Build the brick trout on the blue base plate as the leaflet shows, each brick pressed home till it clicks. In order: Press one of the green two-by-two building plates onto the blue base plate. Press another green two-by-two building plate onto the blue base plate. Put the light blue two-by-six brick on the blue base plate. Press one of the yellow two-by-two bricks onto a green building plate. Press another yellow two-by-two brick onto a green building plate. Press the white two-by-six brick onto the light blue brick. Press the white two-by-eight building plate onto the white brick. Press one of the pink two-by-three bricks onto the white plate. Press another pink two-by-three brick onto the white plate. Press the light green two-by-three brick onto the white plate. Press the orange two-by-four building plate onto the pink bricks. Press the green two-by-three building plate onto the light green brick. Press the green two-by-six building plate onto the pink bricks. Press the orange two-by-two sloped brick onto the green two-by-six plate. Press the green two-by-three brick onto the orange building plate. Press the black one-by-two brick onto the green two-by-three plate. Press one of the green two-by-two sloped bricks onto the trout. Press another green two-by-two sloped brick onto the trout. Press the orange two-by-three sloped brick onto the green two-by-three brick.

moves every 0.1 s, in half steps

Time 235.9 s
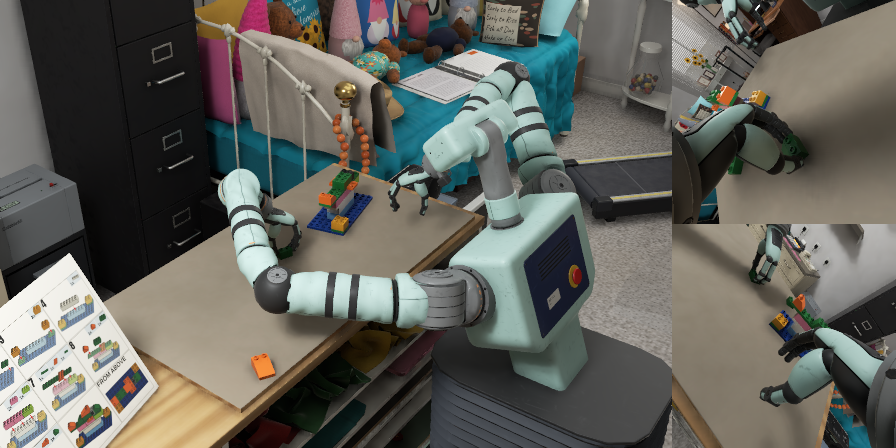C532 R544751665500600500408501540050t513508604i520570605m505571605e607695716 L472767648499600500415499447029t513482605i520441605m506441606e474741572

Lt501489497i499504499m499504498
Lt501487497i499505499
L502498500t501486497i499508498m500507498
Lt501487497
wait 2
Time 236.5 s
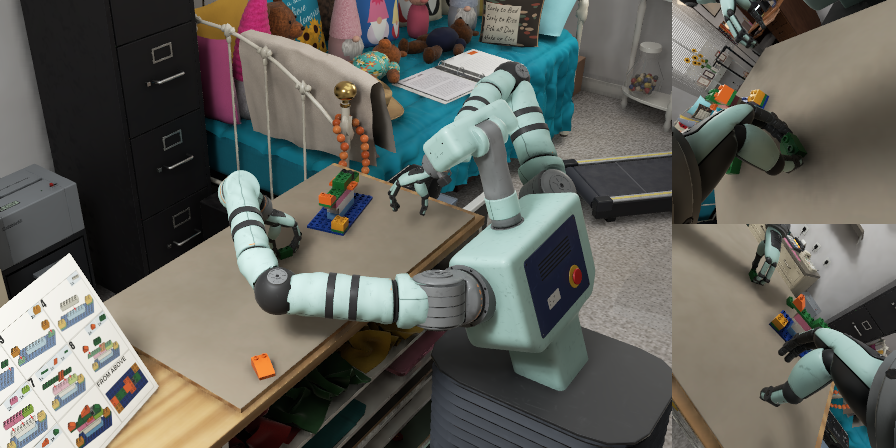C532 R544752664500600500408501540050t513508604i520570605m505571605e607695716 L472768648499600500415499447027t513480604i520441605m506441605e474741572

hold
L502478500500496500500
L505460503500492500500
L514454513502478500500
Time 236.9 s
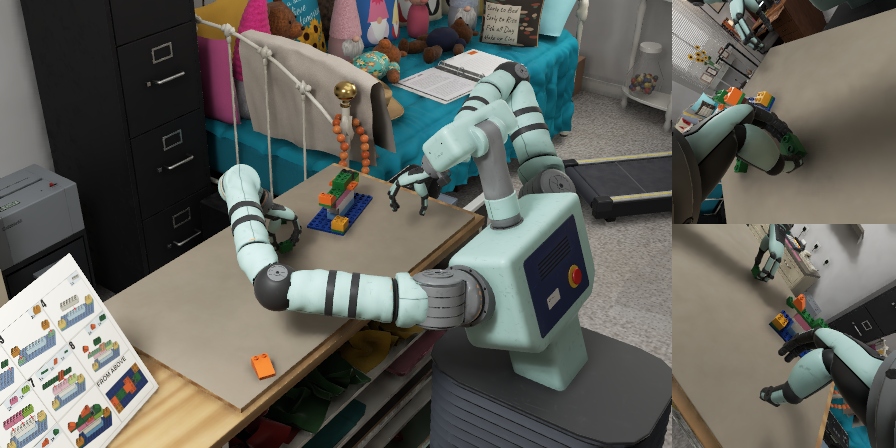C532 R543752665500600499408501540050t513508604i520570605m505571605e607695716 L472763649500600500418499442027t513480604i520441605m506441605e474739572

L522452525502462500500e503472496
L528450532500448500500
L533446539500438500500
L535446542502434500500
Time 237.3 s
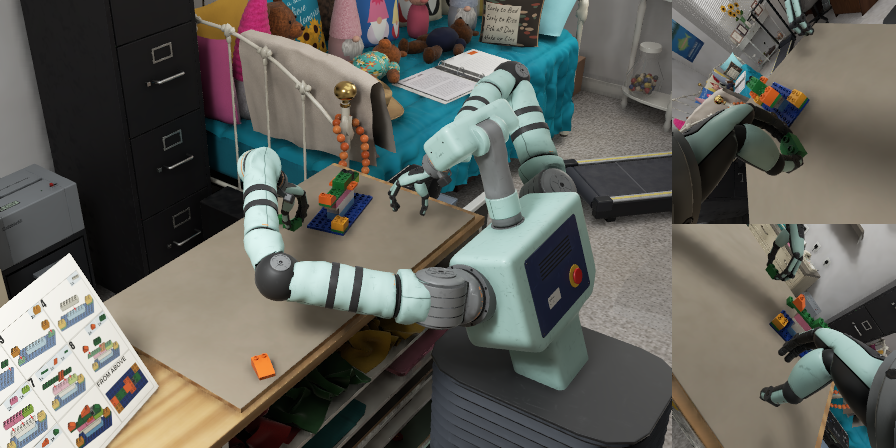C532 R544752664500600500408501540050t513508604i520570605m505571605e607694716 L478752657499600499449499414027t513480604i520441605m506441605e475732570

L533446541502434500500
L533448541502436500500
L535450542502436500500
L535456540502434500500
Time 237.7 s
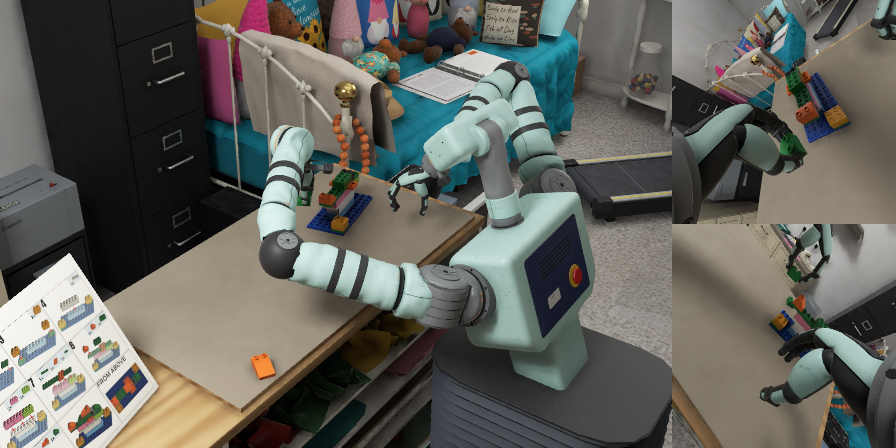C532 R544752665501600500408501540050t513508604i520570605m505571605e607694716 L484743665500600499489499401027t513480604i520441605m506441605e477721573

L535462540502434500500
L535474542502434500500
L535486542502434500500
L535494542502434502500
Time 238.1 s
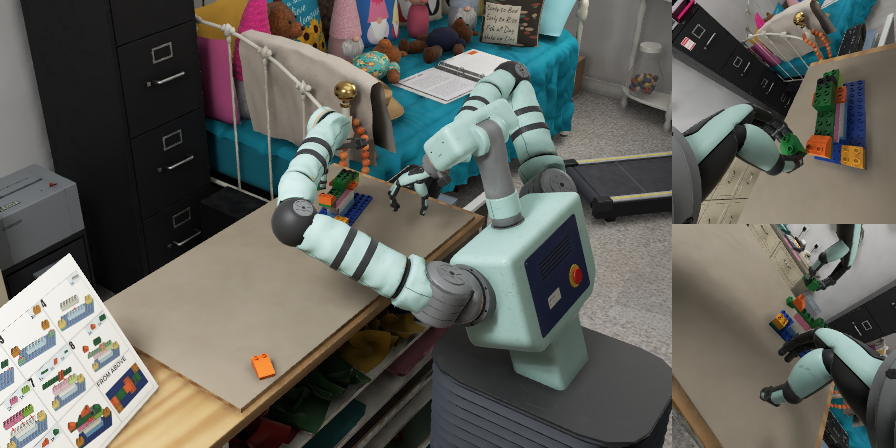C532 R544752665501600500408501540050t513508604i520570605m505571605e607694716 L492738675500600500545500410027t513480604i520441605m506441605e483709582

L533500541500436502500
L533504541500436502500
L533506539502436502500
L530506534502444502500
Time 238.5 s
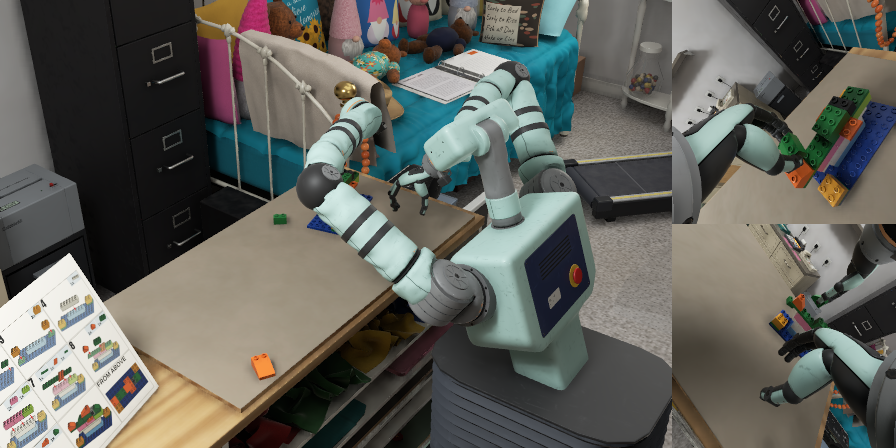C532 R544752665501600499408501540050t513508604i520570605m505571605e607694716 L499739683500600500578500437027t513480604i520441605m506441605e495699597

L523508527502454502500
L515514515502470502500
L509516508500484500500
L504510501500494500500
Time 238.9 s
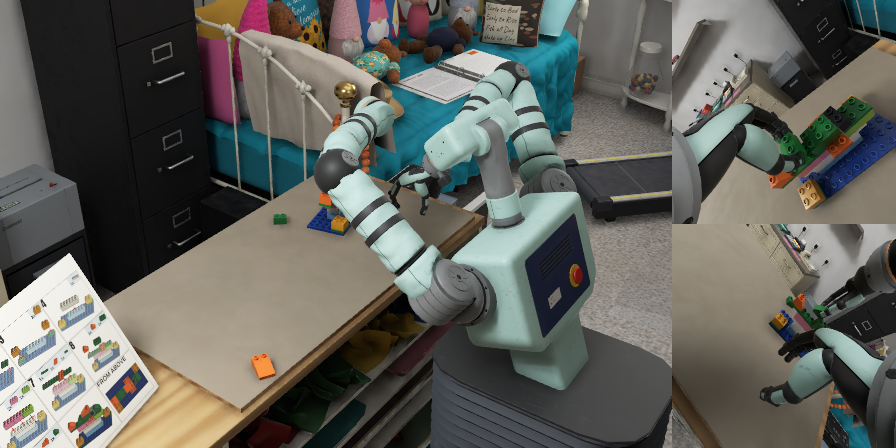C532 R544752665500600499408501540050t513508604i520570605m505571605e607694716 L502743688500600500591500459027t513480604i520441605m506441605e503696606

hold
hold
hold
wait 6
L499496496
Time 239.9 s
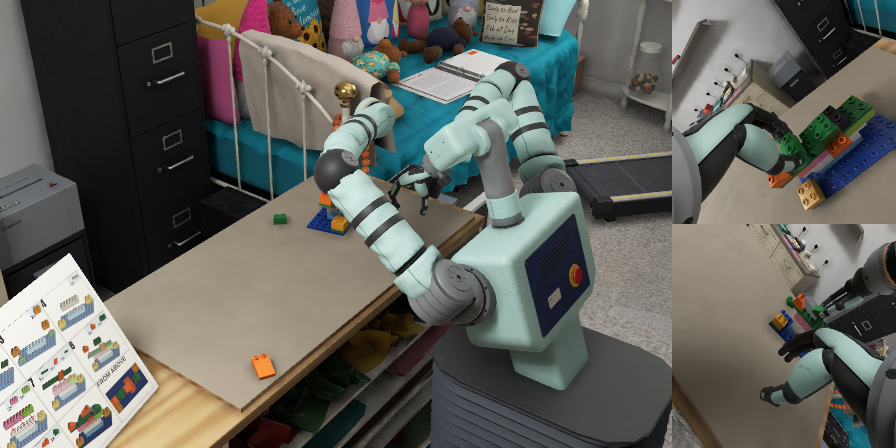C532 R544752665500600499408501540050t513508604i520570605m505571605e607694716 L502743688499600500591500459027t513480604i520441605m506441605e503696606

hold
L500498498
hold
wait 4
L500498498500498498500
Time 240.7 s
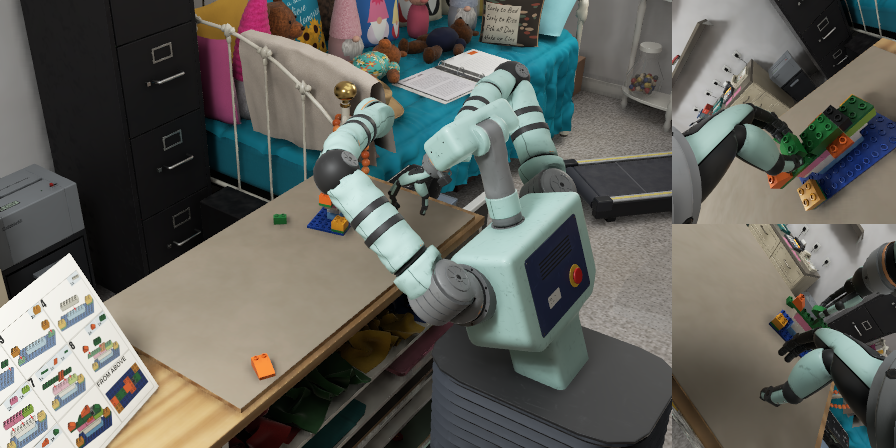C532 R544752665500600499408501540050t513508604i520570605m505571605e607694716 L502743688499600500591500459027t513480604i520441605m506441605e503696606

L500502498499498496500
L502510498
L502516498
L500516498
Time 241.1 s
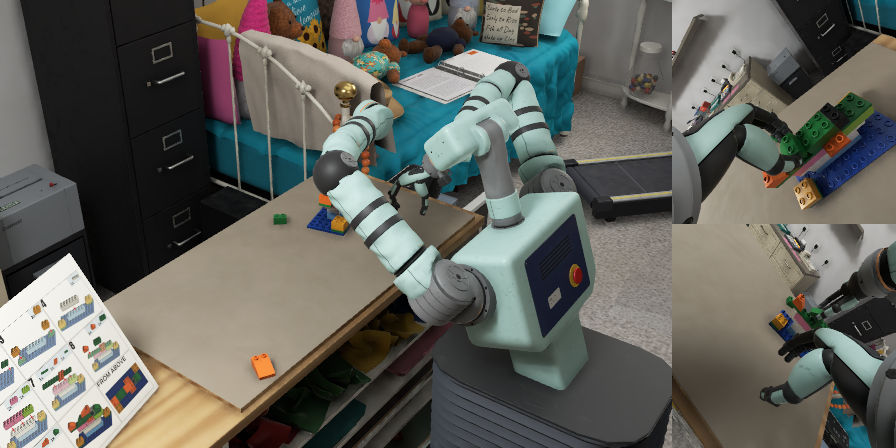C532 R544752665500600499408501540050t513508604i520570605m505571605e607694716 L502746688501600499591499459027t513480604i520441605m506441605e502697606

L500512500
L500508500
L498502500
L500498498
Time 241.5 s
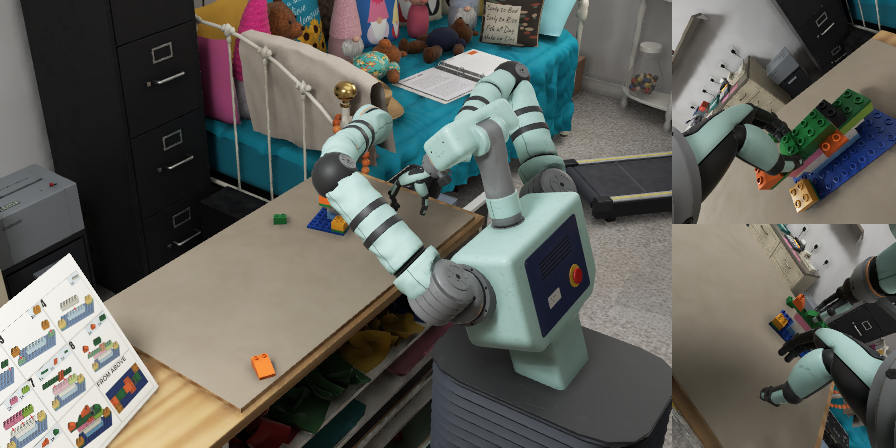C532 R544751665500600499408501540050t513508604i520570605m505571605e607694716 L502748689501600499591498459027t513481604i520441605m506441605e502698607

hold
L503498496
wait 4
Lt503478493i499511497m499510497
Lt504467487i498517495m499515495
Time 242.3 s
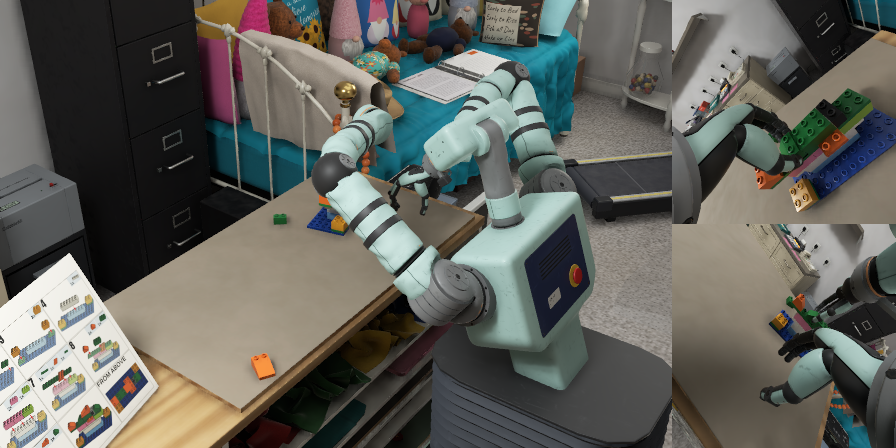C532 R544752665500600499408501540050t513508604i520570605m505571605e607694716 L502748689501600499591499459026t513480604i520441605m506441605e502698607

L502502498t504467486
L500508498i498518494m499516494
L500512498
L500514498
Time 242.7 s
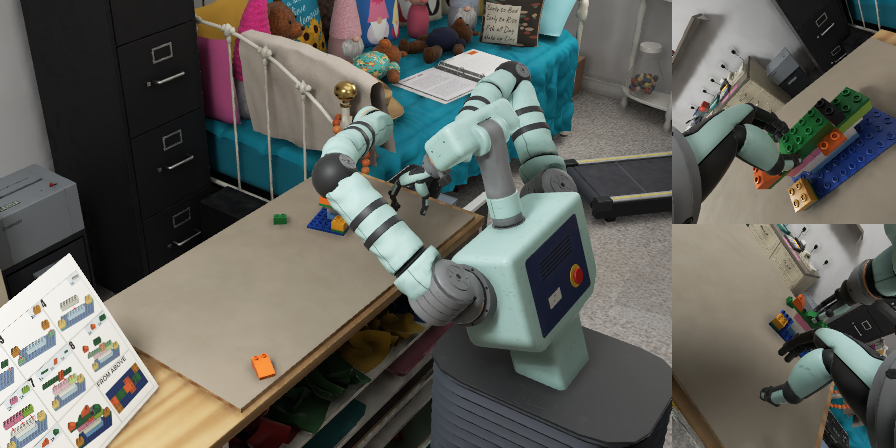C532 R544751665500600499408500540050t513508604i520570605m505571605e607694716 L502749689501600500591499459025t513479604i519441605m505441605e501699607

L500514498
hold
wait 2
L500504498t502483495i499509498m500508498
L500496498t500499500i500500501m500501500
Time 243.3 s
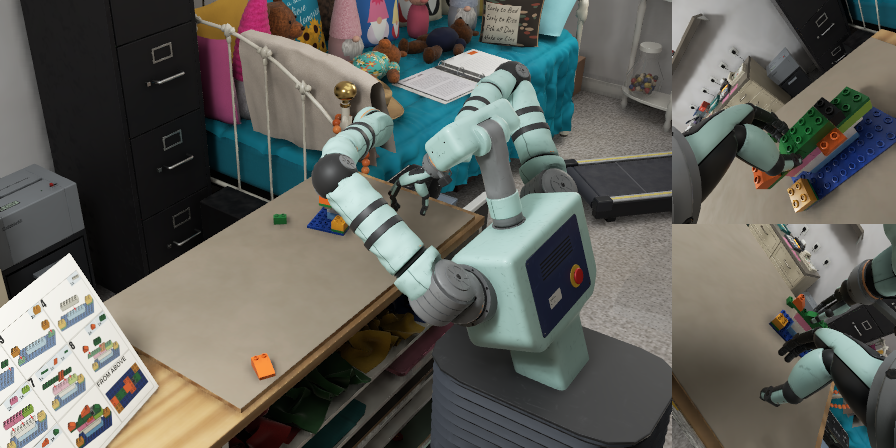C532 R544752665500600499408501540050t513508604i520570605m505571605e607694716 L502749689501600500591499459026t513479604i519441605m505441605e501699607

Lt500501500i500499500m500499500
Lt500501500i500498500m500498500
Lt500501500i500498500m500498500
L501494496t500502500i500497500m500497500
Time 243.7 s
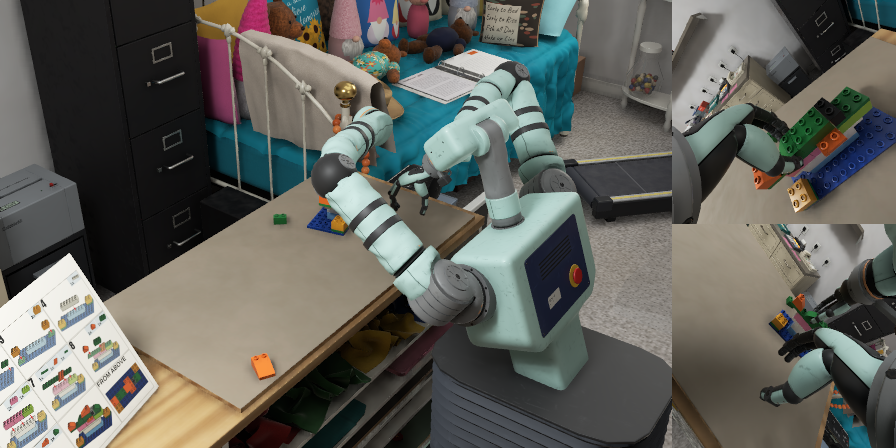C532 R544752665500600499408501540050t513508604i520570605m505571605e607694716 L502749689501600499591498459031t513482604i519439605m505439605e501699607

L501480496t500509500i500492500m500492500
L500466492500498500500t500511500i500490500m500490500
L496462471500494500500t500508500i500493500m500493500
L488464447500490500500
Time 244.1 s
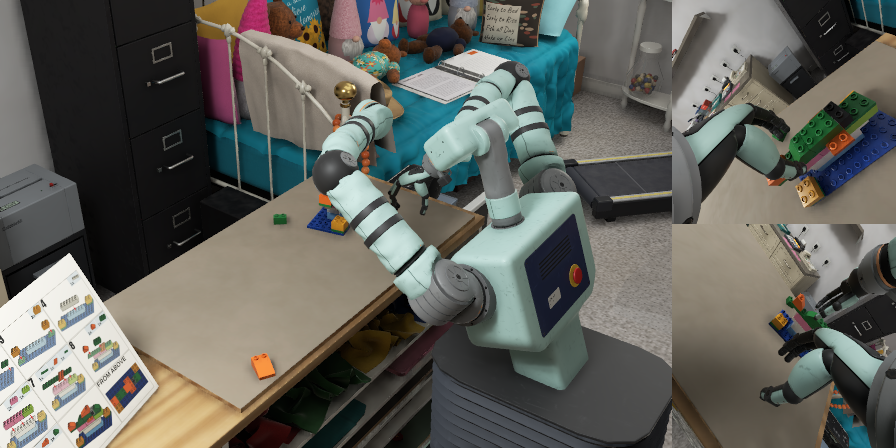C532 R544752665500600499408501540050t513508604i520570605m505571605e607694716 L501744686501600499592498461049t512491604i520430605m505430605e502696604

L481470423500486500500
L476482404500484500500
L474492397500484500500
R498496498 L474500397498482500500
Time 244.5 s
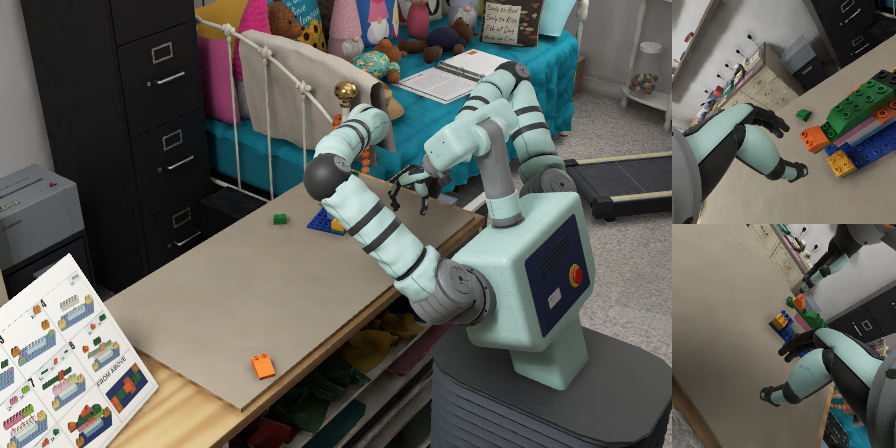C532 R544751665500600499408501540050t513508604i520570605m505571605e607694716 L496740667501600501596499472050t512492604i520429605m505429605e498690587

R487490502500498500500 L476506397498482500500
R472484507500494500500 L476508397498482500500
R455476511500492500500 L476510397496482499500
R442470515502490500500 L476510397496482499500e483520419
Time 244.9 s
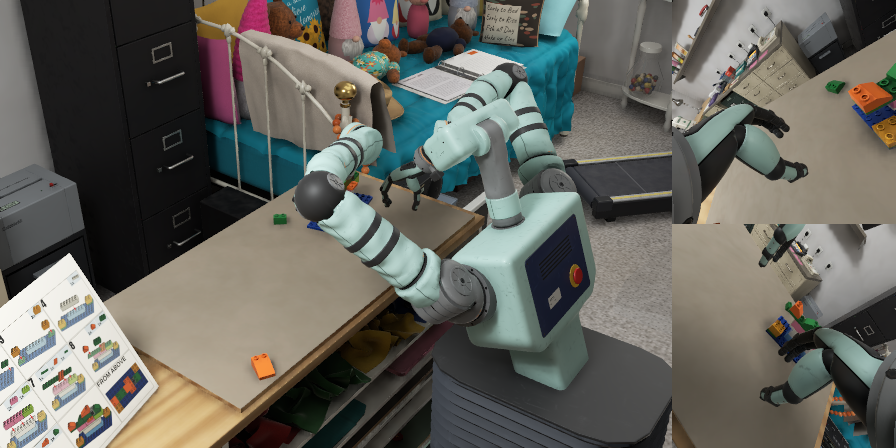C532 R537748666501600499407501536050t513508604i520570605m505571605e605696717 L491742645501600501599499485050t512492604i520429605m505429605e495689568

R427464518502488500500 L476510397498482500500e483530419
R414460522500486502500 L476512397498482500500e488532416
R410460523500484502500 L477514400498482500500e490540418
R410464523502484502500 L477514400498482500500e494546417
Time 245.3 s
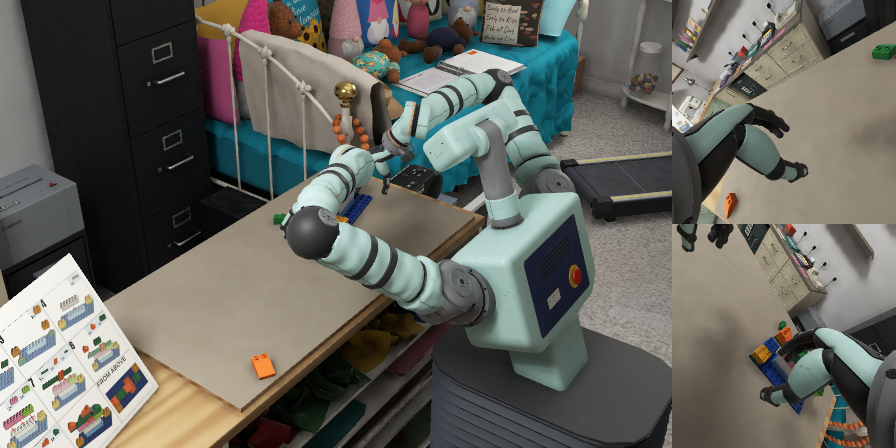C532 R519741671502600499403502526050t513508604i520570605m505571605e596700716 L485745623501600501600499498050t512492604i520429605m505429605e492697548

R407474524502484502500 L477514400498482500500e502548417
R405484526502482502500 L477516400498482500500e506556418
R403494528501482504500 L477518400496482499500e512562419
R403504526499484504500 L477516400496482501500e522564421
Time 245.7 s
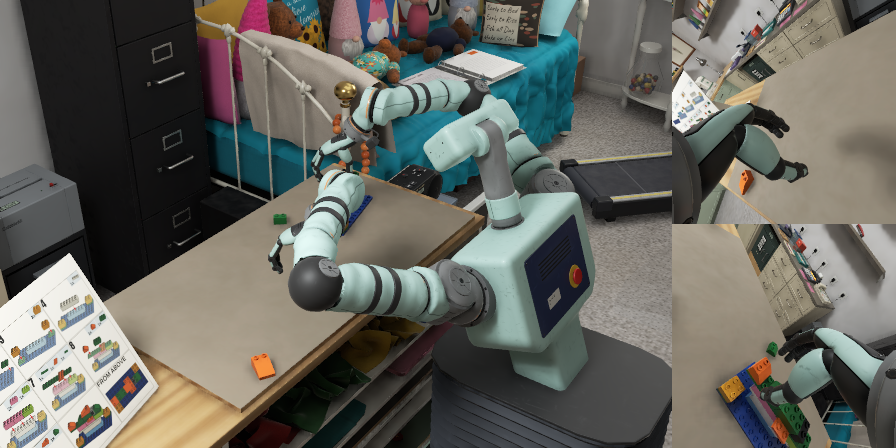C532 R500737676502600500401502515050t513508604i520570605m505571605e583706713 L480748603501600502600499509050t512492604i520429605m505429605e494709528

R407520524499484504500 L477518400498482502500
R414536524501484504500 L477518400498482500500
R427554520501486504500 L479518400498482500500
R440570517502490502500 L479520402498482502500e557552438
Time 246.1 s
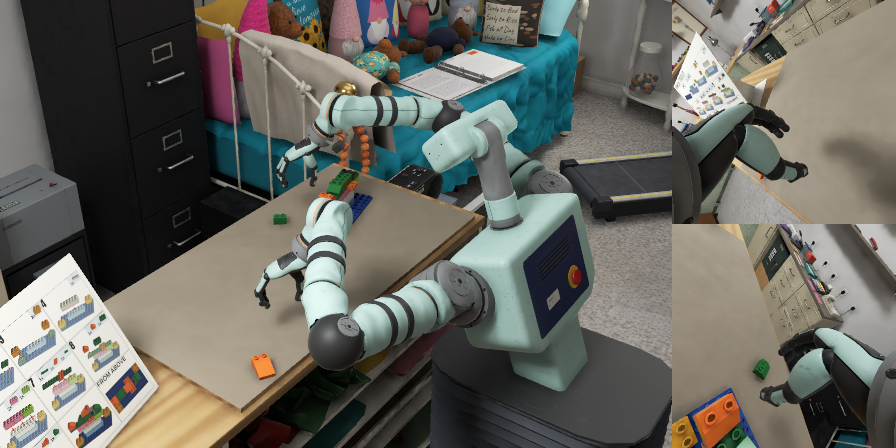C532 R478745682501600500400501501050t513508604i520570605m505571605e569717707 L474754579501600502597499524050t512492604i520429605m505429605e503725510

R452568515502492502500 L479520402496482501500
R463556511499494504500 L479518402498482502500
R474542507499496504500 L482518415498484500500e549550469
R485526503502496502500 L487516430498488500500e541536480
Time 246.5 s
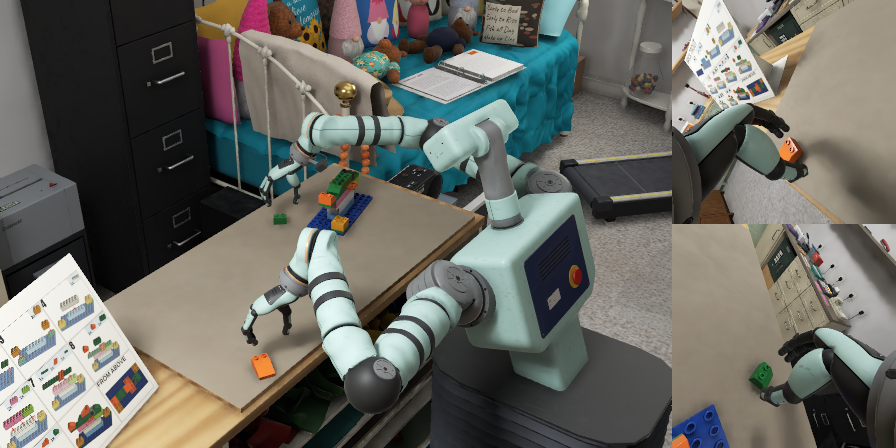C532 R469758685500600500400500496050t513508604i520570605m505571605e563726704 L469759558501600501593499536050t512492604i520429605m505429605e517737500

R493512503 L490510449498492502500e534516484
R502500500 L494504468498494502500
L499500484
hold
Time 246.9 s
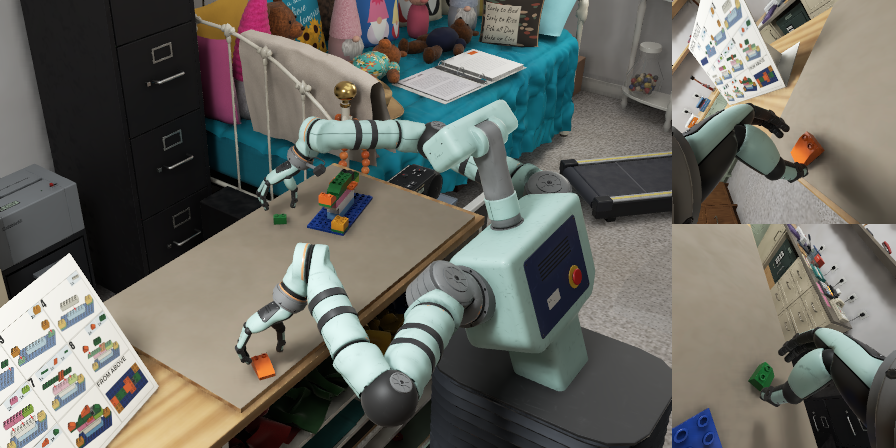C532 R468760685500600501400500495050t513508604i520570605m505571605e562727704 L466761550500600500592499540050t512492604i520429605m505429605e523740497

hold
hold
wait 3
R504496501 L504496503
R505496503 L505494503
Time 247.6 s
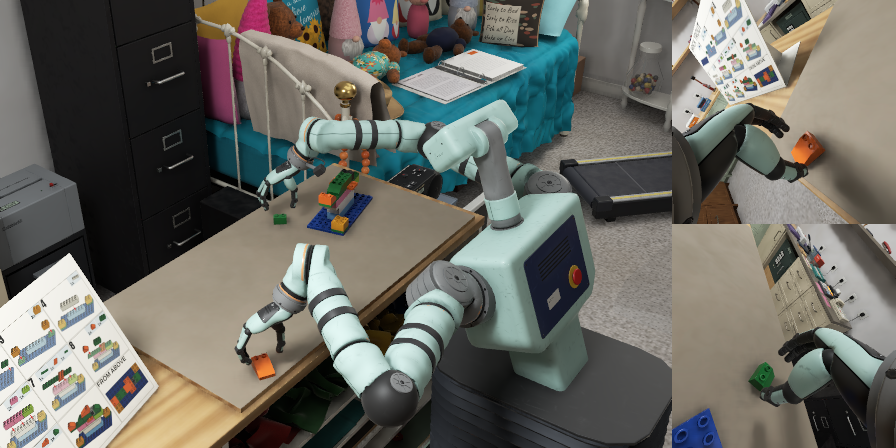C532 R467760685500600501400500495050t513508604i520570605m505571605e562727704 L466761550500600500592500540050t512492604i520429605m505429605e523740497

hold
hold
hold
R504512499t500506500i500494500m500495500
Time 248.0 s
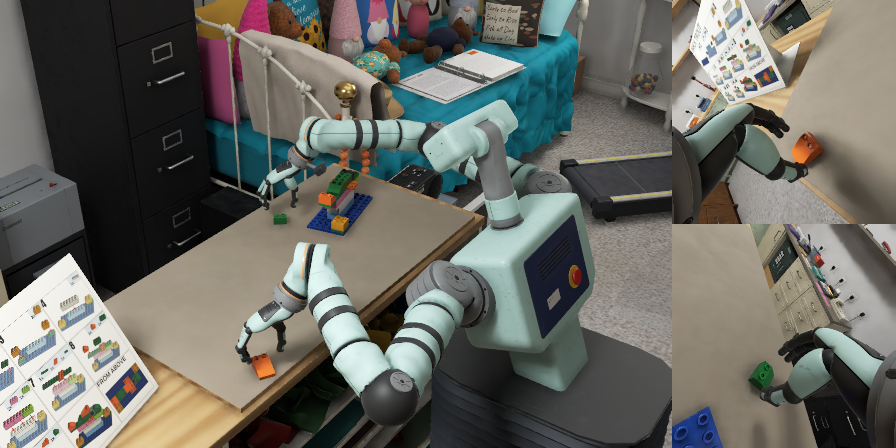C532 R468760685500600501400500495050t513508604i520570605m505571605e562727704 L467760550500600500592500540050t512492604i520429605m505429605e523740497

R505526497498500500500t500511500i500489500m500489500
R504530499t500512500i500488500m500488500
R504524499t500511500i500489500m500488500
R504514499t500501500i500499500m500499499
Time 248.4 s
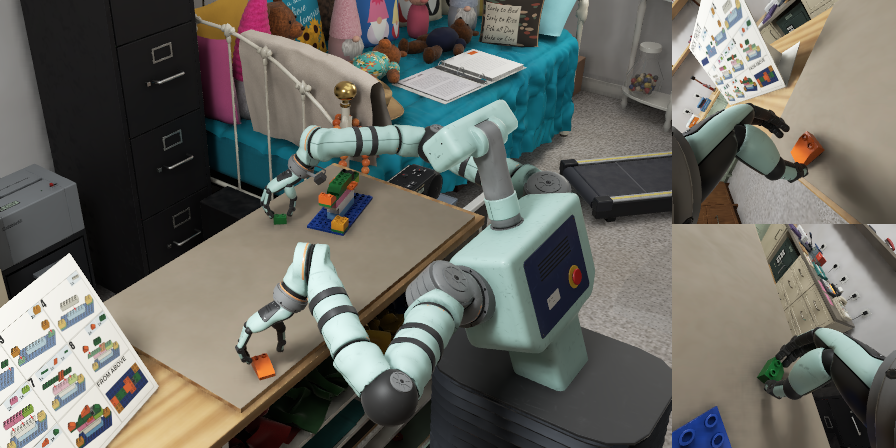C532 R468766685500600500400500495028t513519604i520560605m505559606e563730705 L467760551500600500592500540050t512492604i520429605m505429605e523740497

R506510501t500503499i499498500m500499499
R506510501t501504499
Rt501508498i499495499m500494499
Rt501509499i500494499
Rt500509498m500493498
Rt500510498i500493499
